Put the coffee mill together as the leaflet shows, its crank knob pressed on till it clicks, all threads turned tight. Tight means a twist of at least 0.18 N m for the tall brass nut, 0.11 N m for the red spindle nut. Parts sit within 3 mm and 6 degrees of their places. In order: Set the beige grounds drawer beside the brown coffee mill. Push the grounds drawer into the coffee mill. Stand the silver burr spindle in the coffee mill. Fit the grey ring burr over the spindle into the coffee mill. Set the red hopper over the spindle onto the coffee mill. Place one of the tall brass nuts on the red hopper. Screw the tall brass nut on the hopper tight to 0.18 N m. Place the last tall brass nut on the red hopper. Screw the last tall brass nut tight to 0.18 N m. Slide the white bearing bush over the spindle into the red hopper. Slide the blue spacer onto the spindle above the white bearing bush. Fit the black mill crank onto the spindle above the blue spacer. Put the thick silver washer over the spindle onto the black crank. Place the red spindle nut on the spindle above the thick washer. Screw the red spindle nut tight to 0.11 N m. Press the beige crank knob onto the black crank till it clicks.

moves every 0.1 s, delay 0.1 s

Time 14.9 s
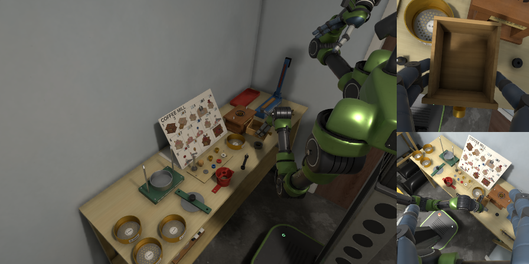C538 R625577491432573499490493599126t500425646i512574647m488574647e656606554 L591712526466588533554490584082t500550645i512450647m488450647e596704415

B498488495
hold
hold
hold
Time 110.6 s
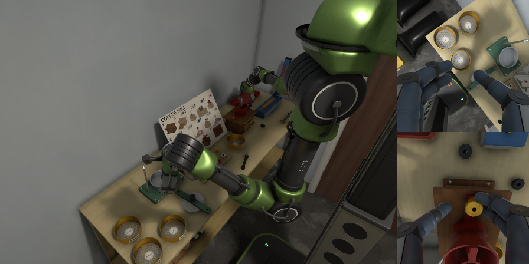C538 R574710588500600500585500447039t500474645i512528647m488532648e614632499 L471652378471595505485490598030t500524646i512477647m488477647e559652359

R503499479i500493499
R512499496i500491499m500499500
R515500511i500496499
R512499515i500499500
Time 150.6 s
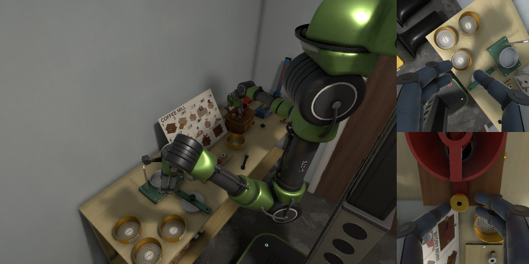C538 R553710553509599513582500442034t500474645i512525647m488525646e614647467 L471652378471595506485490598030t500524646i512477647m488477647e559652359

R516496516
R517496523t500504500
R510496523t500508499
R499498518t500510499
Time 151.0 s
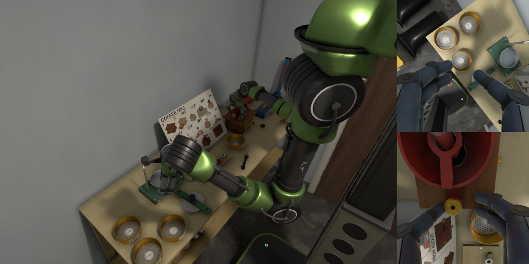C538 R556709556509599513582500443041t500467646i512525647m488525646e615648467 L470653377471596506485490598030t500524646i512477647m488477647e559652359

R486498514t500505499
R479499510t500501500
R478501498t500498500
R480503487
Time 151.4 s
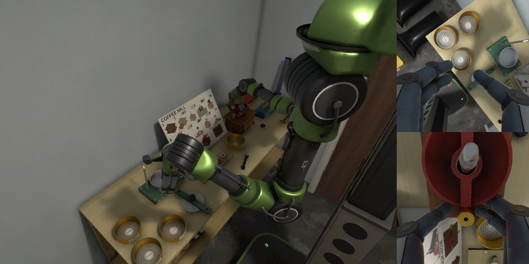C538 R554709562509599512582500442032t500476645i512525647m488525647e611645473 L471652377471595506485490598030t500524646i512477647m488477647e559652359

R481503478m500494499
R484503476m500490498
R493502477i500494499m500491498
R505501481i500490498m500497500
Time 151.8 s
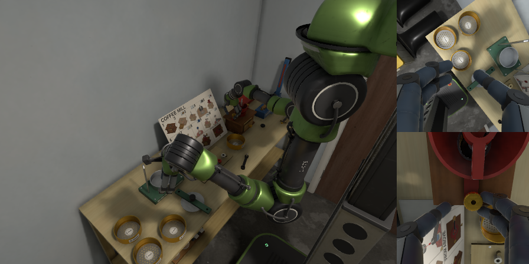C538 R548710556509599513582500442039t500474645i512533648m488527647e610645471 L471652378471595506485490598030t500524646i512477647m488477647e559652359

R517500485i500491498m500500501
R523499490i500497500m500502501
R523497501i500501500
R520496512
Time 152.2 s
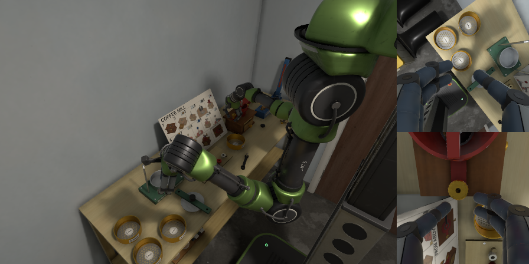C538 R551711551509599513582500442033t500474645i512523646m488524647e614648466 L470652377471596506485490598030t500524646i512477647m488477647e559652359

R517495520
R517496523
R510497522t500507499
R499498518t500508499
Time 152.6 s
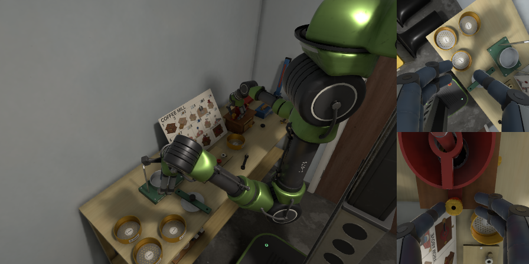C538 R556709556508599513582500443040t500468646i512525646m488525647e615647467 L470653377471596506485490598030t500524646i512477647m488477647e559652359

R486498514
R479499509t500501500
R478501498t500499500
R480503487
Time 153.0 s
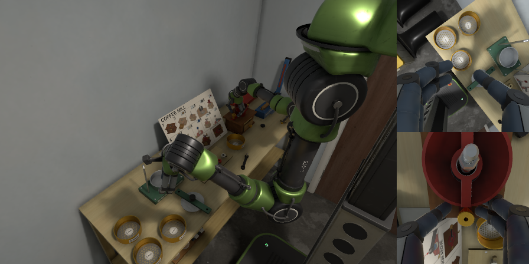C538 R554709562509599512582500442033t500475645i512525646m488525647e611645473 L471652377471595506485490598030t500524646i512477647m488477647e559652359

R481504478m500494499
R484503476m500490498
R493502477m500491498
R505501481i500490499m500497499
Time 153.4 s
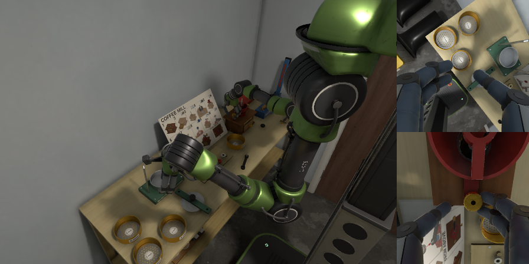C538 R548710556509599513582500442039t500474646i512533647m488527647e610645471 L471652378471595506485490598030t500524646i512477647m488477647e559652359

R516500485i500491499m500501500
R522499489i500497500
R523497500i500501500
R521496512
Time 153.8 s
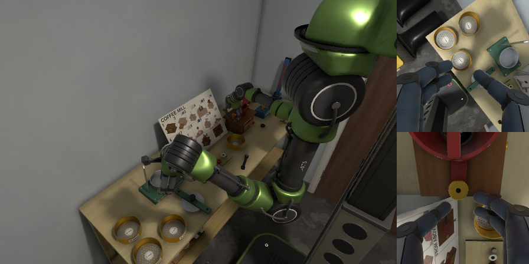C538 R551711551509599513582500442033t500474646i512523646m488524646e614648466 L470652377471596506485490598030t500524646i512477647m488477647e559652359

R518495520i500501500
R516496524
R509498522t500507499
R499498518t500509498
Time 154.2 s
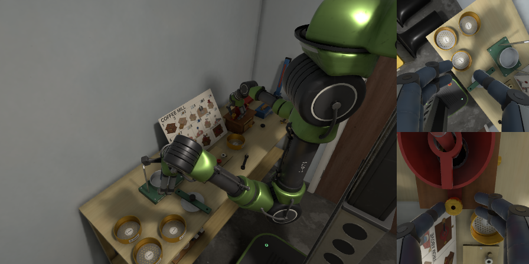C538 R556709556508599513582500443040t500468646i512525646m488525646e615648467 L470653377471596506485490598030t500524646i512477647m488477647e559652359

R487498514t500505499
R479499510t500501500
R478501498t500499500
R480502487
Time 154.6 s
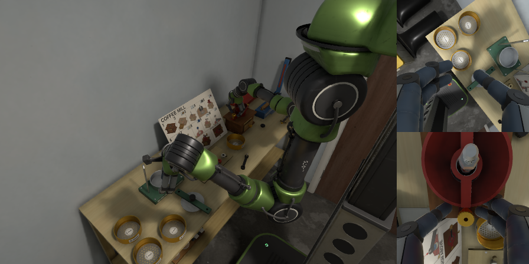C538 R554709562509599512582500442032t500476645i512525646m488525646e611645473 L471652377471595506485490598030t500524646i512477647m488477647e559652359

R481503478t500499500m500494499
R484503476m500490499
R493502477m500490499
R505501483i500490499m500497500
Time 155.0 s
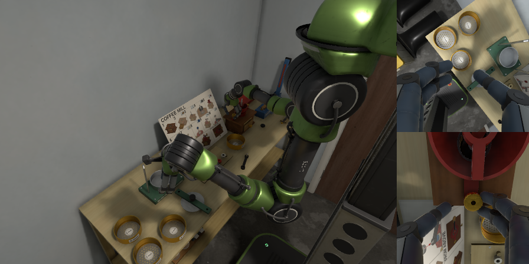C538 R548710556509599513582500442038t500475645i512533648m488527647e610645471 L471652378471595506485490598030t500524646i512477647m488477647e559652359

R515498499i500491498m500501500
R518496513i500497499m500502500
R514496515i500501500
R508498509
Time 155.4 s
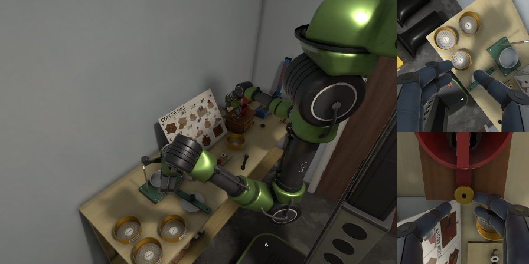C538 R550710554509599513582500442032t500474645i512523646m488524647e612647469 L470652377471596506485490598030t500524646i512477647m488477647e559652359

hold
hold
hold
hold
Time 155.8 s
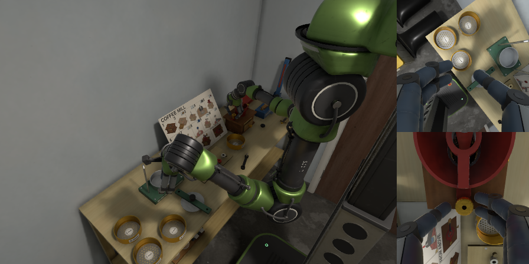C538 R552710557509599513582500442033t500474645i512525646m488525647e612646470 L471652377471595506485490598030t500524646i512477647m488477647e559652359

hold
R503501486
R505503476
R509502483
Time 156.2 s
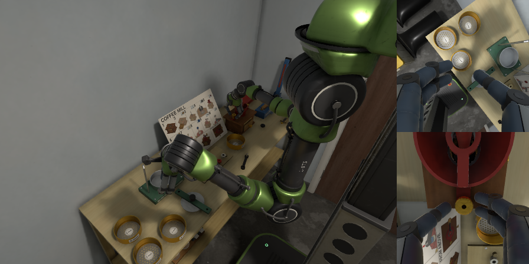C538 R552710556509599513582500442033t500474645i512525646m488525647e613647469 L471652377471595506485490598030t500524646i512477647m488477647e559652359

R513498501
R516495516t500501500
R517495523
R510496523t500508499
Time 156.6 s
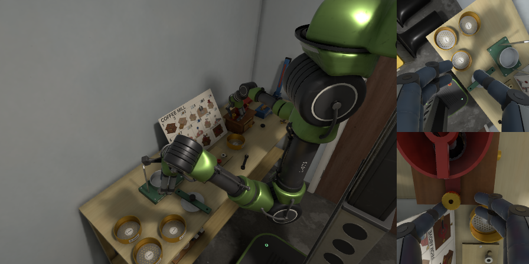C538 R555710553508599513582500443040t500467646i512525646m488525647e615648466 L470652377471596506485489598030t500524646i512477647m488477647e559652359

R499498519t500509499
R486498515
R479499510t500501500
R478501498t500499500
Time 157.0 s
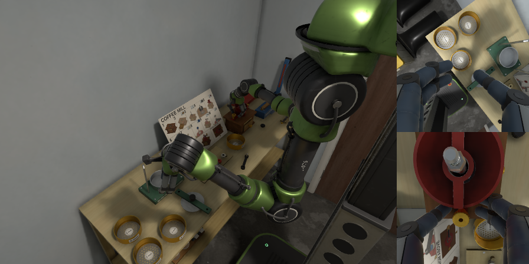C538 R556709561509599512582500442032t500475646i512525646m488525647e613646472 L471652378471595506485490598030t500524646i512477647m488477647e559652359

R480503486t500498500
R481503478
R484503476m500490498
R493502477i500495499m500491498
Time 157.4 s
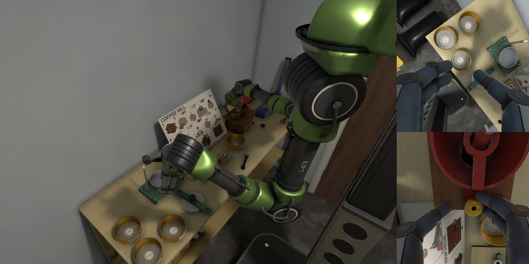C538 R549710559510599513582500442039t500474646i512530647m488531647e610645472 L471652378471595506485490598030t500524646i512477647m488477647e559652359

R505500483i500490499m500497500
R515498499i500491499m500500501
R518496513i500497500m500502501
R514496516
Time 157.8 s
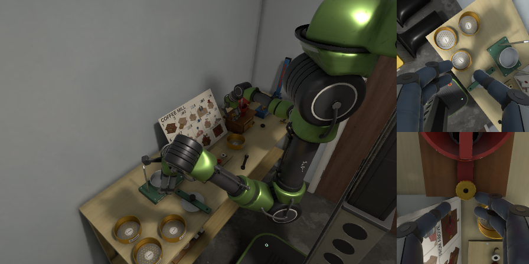C538 R549711553509599513582500442033t500474646i512525647m488524646e612647468 L470652377471596506485490598030t500524646i512477647m488477647e559652359

Ri500501500
hold
R501499500i500501500
R501499499
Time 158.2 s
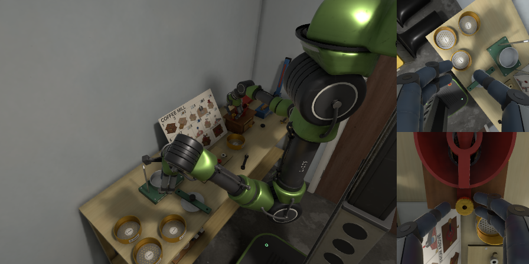C538 R552710557509599512582500442034t500474646i512524647m488525647e612646470 L471652377471595506485490598030t500524646i512477647m488477647e559652359

hold
hold
hold
hold
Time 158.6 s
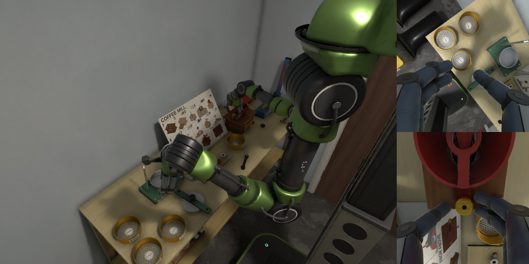C538 R552710557509599513582500442034t500474646i512525647m488525647e612646470 L471652377471595506485490598030t500524646i512477647m488477647e559652359

R501499499
hold
hold
R501499499500494500500
R501499499500487500500
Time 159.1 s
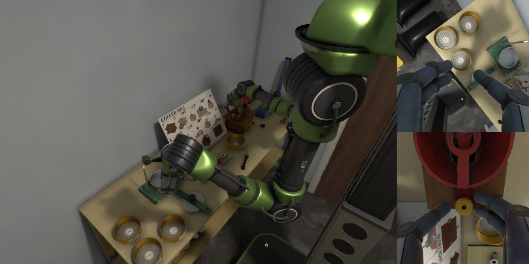C538 R552710557509599513582500442034t500474646i512525647m488525647e612646470 L471652377471595506485490598030t500524646i512477647m488477647e559652359

R501499499500482500500
R501500499500479500500
R501500499500478500500
R501499499500479500500
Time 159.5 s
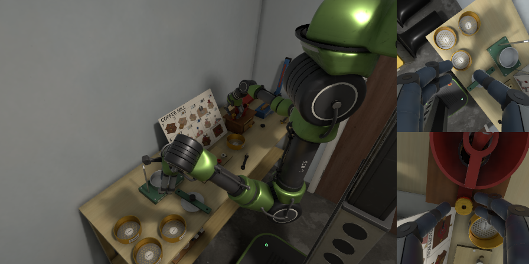C538 R552710557506599514592500462034t500474646i512525647m488525647e613646470 L471652377471595506485490598030t500524646i512477647m488477647e559652359

R501499499500481501500
R501499499500484501500
R501499499500490500500
R501499499500495500500
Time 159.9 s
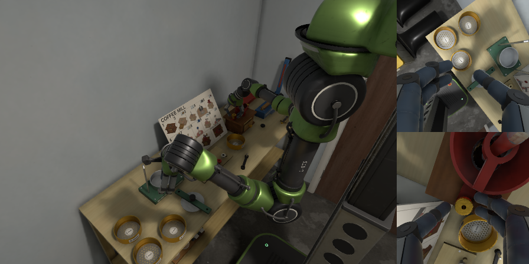C538 R552710556502599515599500483034t500474646i512525647m488525647e614646472 L471652377471595506485490598030t500524646i512477647m488477647e559652359

hold
hold
hold
Rt500509500i500491500m500491500
Rt500512500i500488500m500488500
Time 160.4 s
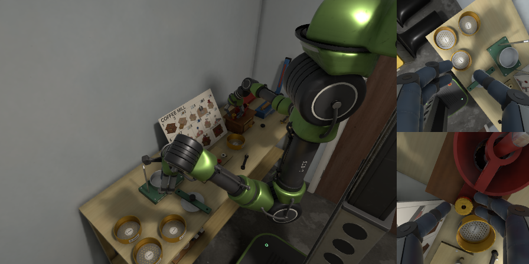C538 R552710556502599515599500486034t500474646i512524647m488525647e614646472 L471652377471595506485490598030t500524646i512477647m488477647e559652359

Rt500512500i500488500m500487500
Rt500504499i500497499m500497499
Rt500514493i500489495m500490495
Rt500524487i500481491m500482491
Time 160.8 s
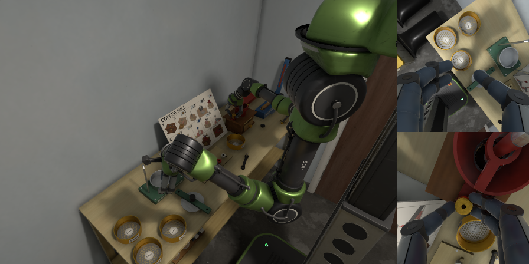C538 R552710556502599515599500486018t500481646i512517647m488517647e614646472 L471652377471595506485490598030t500524646i512477647m488477647e559652359

Rt500527485i500479490m500480491
R501498500t500527485i500478489m500480491
Ri500477489
hold
R501498500500503500500
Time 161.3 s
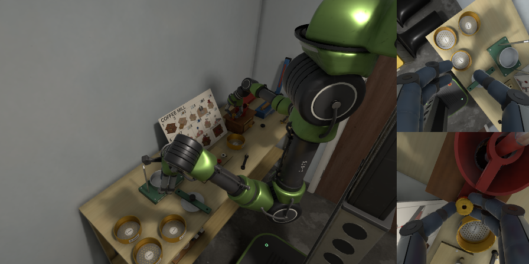C538 R552710556502599515599500486015t500484644i512516646m488515646e614646472 L471652377471595506485490598030t500524646i512477647m488477647e559652359

R501498500500508500500m500480491
R501498500501513500500
R501498500501515501500
R501498500501516501500
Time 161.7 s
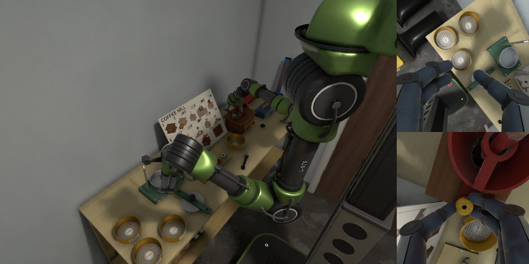C538 R552710556504599515597500476015t500484644i512516646m488515646e613646472 L471652377471595506485490598030t500524646i512477647m488477647e559652359

R501498500500516501500
R501498500500516500500
R501498500500516500500
R501498500501513500500
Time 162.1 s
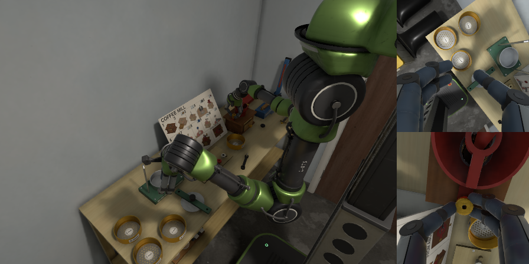C538 R552710557507599514591500458015t500484644i512516646m488515646e613646470 L471652377471595506485490598030t500524646i512477647m488477647e559652359

hold
hold
hold
hold
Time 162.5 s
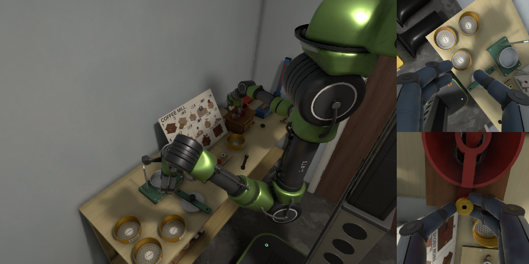C538 R552710557508599514587500450015t500484644i512516646m488515646e613646470 L471652377471595506485490598030t500524646i512477647m488477647e559652359

R502498500500506500500
R502498500500512500500
R501498500500516500500
R501498499500517501500
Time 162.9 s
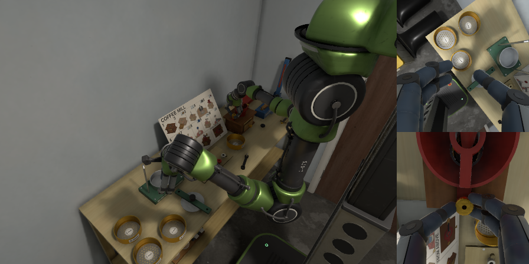C538 R552710557509599513582500443015t500484644i512516646m488515646e612646470 L471652377471595506485490598030t500524646i512477647m488477647e559652359

R501498499500512501500
hold
Ri500479490m500477490
hold
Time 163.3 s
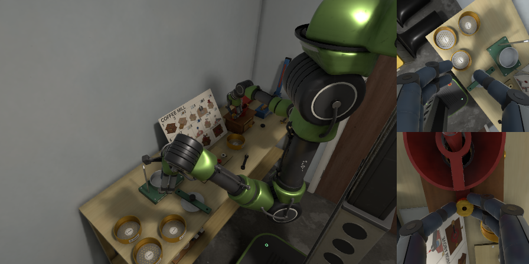C538 R553710557510599511574500433014t500484644i512514646m488517646e612646470 L471652378471595506485490598030t500524646i512477647m488477647e559652359

hold
Rt500513495i500489496m500488496
Rt500499500i500499500m500499500
Rt500499500i500501500m500501500
Rt500498500i500503500m500502500
Rt500498500i500503500m500504500
Rt500494500i500507500m500506500
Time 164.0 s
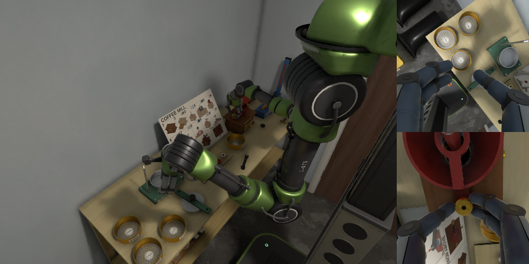C538 R552710557510599512574500433020t500481645i512518647m488519646e612646470 L471652377471595506485490598030t500524646i512477647m488477647e559652359

Rt500493500i500508499
Rt500495501i500506500
Ri500503500m500502500
hold
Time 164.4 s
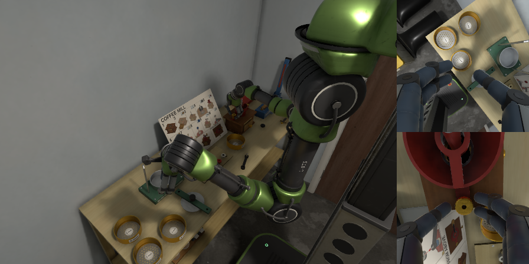C538 R552710557510599512574500433033t500474645i512525646m488524647e612646470 L471652377471595506485490598030t500524646i512477647m488477647e559652359

R501499499500497500500
R501499499500491500500
R501499499500485500500
R501499499500481500500
R501500499500480500500
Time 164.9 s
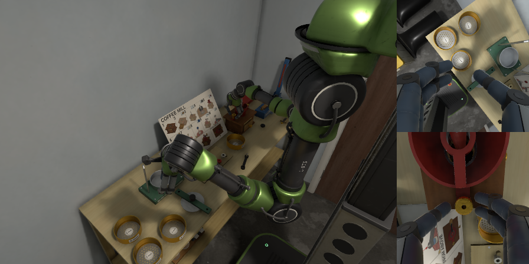C538 R552710557509599512580500440034t500474645i512525646m488525647e612646470 L471652377471595506485490598030t500524646i512477647m488477647e559652359

R501500499501479500500
R501500499500479500500
R501499499500478500500
R502499499500480500500
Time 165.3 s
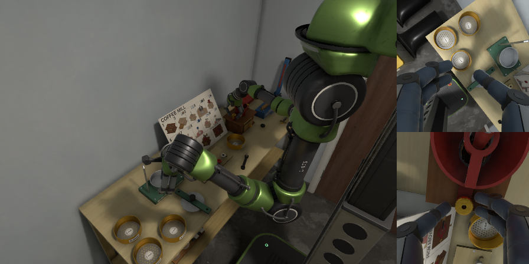C538 R552710557506599515593500462034t500474645i512525646m488525647e613646470 L471652377471595506485490598030t500524646i512477647m488477647e559652359

R501499499500482500500
R501499499500487501500
hold
hold
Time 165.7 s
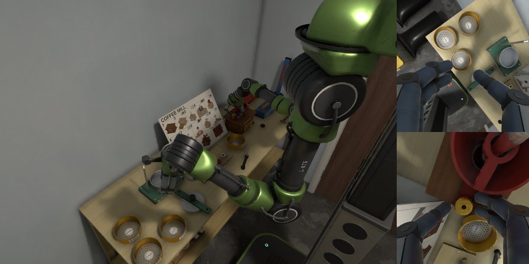C538 R552710556503599516599500484034t500474645i512525646m488525647e614646472 L471652377471595506485490598030t500524646i512477647m488477647e559652359

hold
hold
Rt500508500i500492500m500492500
R501499500t500512500i500488500m500488500
Rt500512500i500488500m500488500
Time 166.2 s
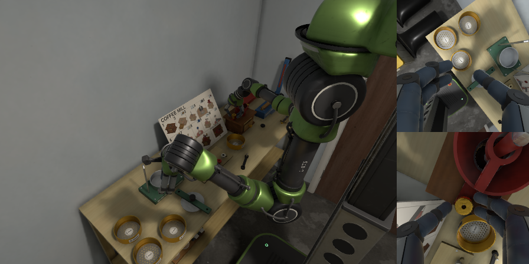C538 R552710556502599516599501486027t500478646i512522647m488522647e614646472 L471652377471595506485490598030t500524646i512477647m488477647e559652359

Rt500504499i500497499m500497499
Rt500514493i500491495m500491495
Rt500524486i500482491m500482491
Rt500528484i500479490m500479490
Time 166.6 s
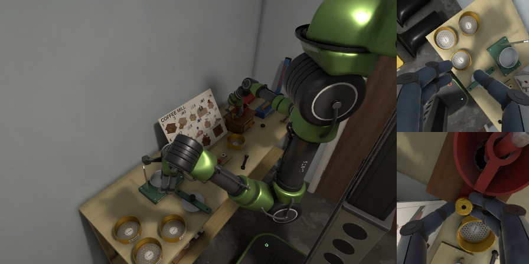C538 R552710557502599516599501486017t500483645i512517646m488516646e614646472 L471652377471595506485490598030t500524646i512477647m488477647e559652359

Rt500528484i500478490m500478490
Rt500527485
hold
R501498499500503500500
R501498499500508500500
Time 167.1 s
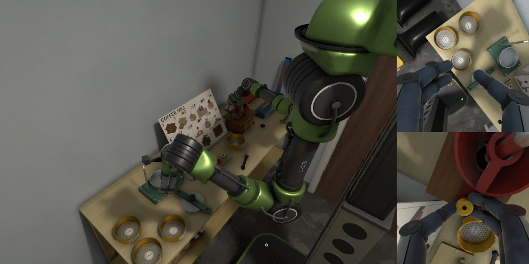C538 R552710557502599515599500486015t500484644i512516645m488516646e614646472 L471652377471595506485490598030t500524646i512477647m488477647e559652359

R501498499500512500500
R501498499500515500500
R501498499500516500500
R501498499501516500500
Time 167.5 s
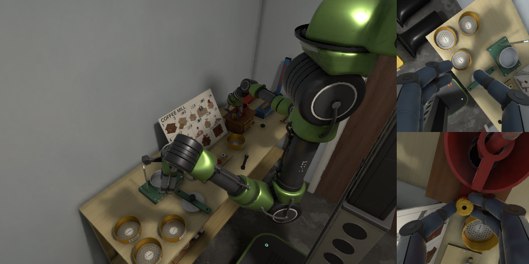C538 R552710557505599514596500472015t500484644i512516645m488516646e614646471 L471652377471595506485490598030t500524646i512477647m488477647e559652359

R501498499501516500500
R501498499501516501500
R501498499500513501500
hold
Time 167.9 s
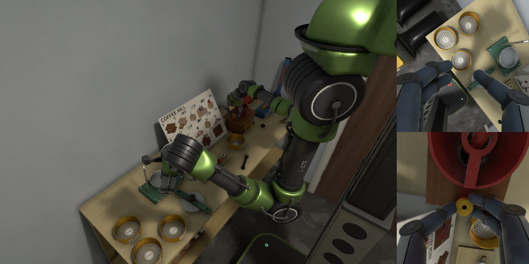C538 R552710557507599514589500454015t500484644i512516646m488516646e613646470 L471652377471595506485490598030t500524646i512477647m488477647e559652359

R502498499500504500500
R502498500
hold
hold
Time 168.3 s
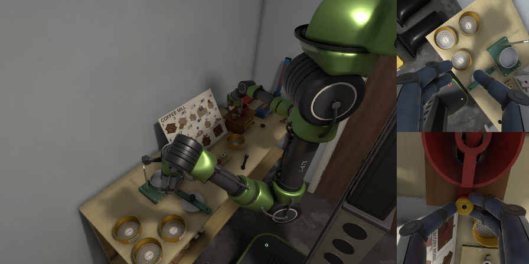C538 R552710557508599513587500450014t500484644i512516646m488515645e613646470 L471652377471595506485490598030t500524646i512477647m488477647e559652359

R502498500501506500500
R502498500500512500500
R502498500500516500500
R502498500500517500500
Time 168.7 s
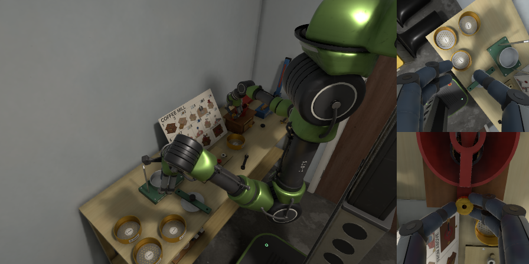C538 R552710557509599512583500444014t500484644i512516646m488515645e612646470 L471652377471595506485490598030t500524646i512477647m488477647e559652359

R502498500501512500500
R502498500501507500500
hold
Rt500527486i500477489m500480491
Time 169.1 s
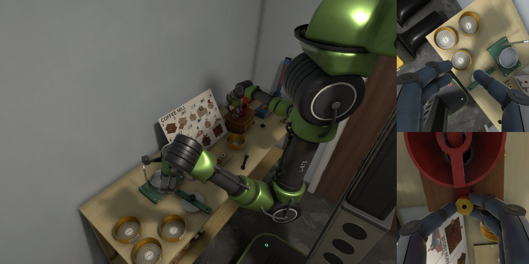C538 R552710557510599512575500434014t500484644i512516646m488515645e612646470 L471652377471595506485490598030t500524646i512477647m488477647e559652359

hold
Rt500521491i500482493m500484494
Rt500507497i500494498m500495498
R502498499t500499500i500501500m500501500
Rt500498500i500502500m500502500
Rt500498500i500503500m500503500
Rt500497500i500504500m500504500
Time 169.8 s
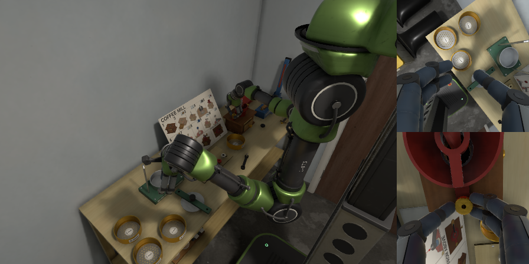C538 R552710557510599512574500433020t500481645i512519646m488517646e612646470 L471652377471595506485490598030t500524646i512477647m488477647e559652359

Rt500493500i500507500m500508500
Rt500492500
Rt500495501m500505501
hold
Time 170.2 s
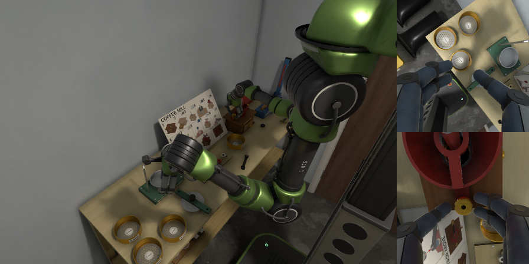C538 R553710557511599512574500433034t500474645i512525646m488524646e612646470 L471652377471595506485490598030t500524646i512477647m488477647e559652359

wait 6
R501498499
R500492496501496501500
R499488492502492501500
R498490486503486501500
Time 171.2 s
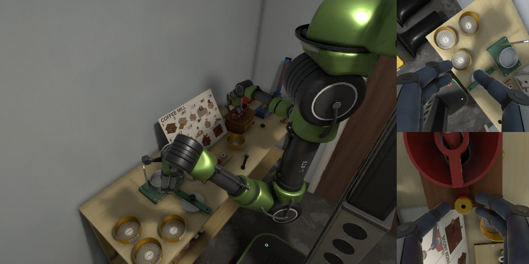C538 R552709556510599512575501434036t500473646i512526646m488526647e612646469 L471652377471595506485490598030t500524646i512477647m488477647e559652359

R496495482504482501500
R495499479505479502500
R495501478505478502500
R496501478505478502500
